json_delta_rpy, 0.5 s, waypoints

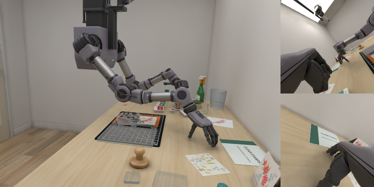R 696 -311 18, 2 0 -100, 93 -37 2, 96, tips 15 -12 123, 26 105 125, 5 106 125, -16 106 122, -39 101 104. L 560 114 142, 30 -64 -71, -31 64 -71, 0, tips 21 -44 81, 20 -46 124, 5 -44 75, -11 -40 66, -27 -38 60. Base. Camera 639 -1204 400, -26 94 -20, 96 27 3

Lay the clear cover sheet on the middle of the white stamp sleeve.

{"right": {"position": {"x": 1.3, "y": -0.2, "z": -5.7}, "rotation": {"roll": -0.3, "pitch": -0.6, "yaw": 0.0}, "thumb": {"thumb_x": 0.1, "thumb_y": -0.2, "thumb_z": -0.1}, "index": {"index_x": 0.0, "index_y": 0.1, "index_z": 0.1}, "middle": {"middle_x": 0.0, "middle_y": -0.5, "middle_z": -0.1}, "little": {"little_x": -0.2, "little_y": 0.9, "little_z": -0.2}}, "left": {"position": {"x": -0.1, "y": -0.2, "z": 0.2}, "thumb": {"thumb_x": 0.7, "thumb_y": 0.7, "thumb_z": -0.6}, "index": {"index_x": 0.2, "index_y": -0.8, "index_z": 0.7}, "middle": {"middle_x": 0.0, "middle_y": 0.0, "middle_z": -0.1}, "ring": {"ring_x": 0.1, "ring_y": 0.0, "ring_z": -0.1}, "little": {"little_x": 0.1, "little_y": -0.1, "little_z": 0.6}}, "base": {"forward": 0.1, "left": -0.1, "turn_left": 0.0}}
